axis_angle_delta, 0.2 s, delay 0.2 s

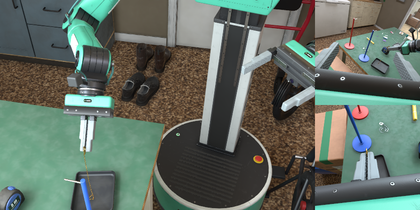R 682 -185 990, 72 24 -65, 32 -95 0, 3. L 526 173 1176, 79 -59 -16, -58 -81 9, 110. Camera 1135 188 1631, -68 -29 -67, -39 92 0

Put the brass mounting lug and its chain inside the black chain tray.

right position: -1.1 -0.3 -6.9; rotation: 0.05 -0.92 -0.39 0.1; gripper: 0.5
left position: 0.0 0.0 0.0; rotation: 0.23 -0.97 0.02 0.1
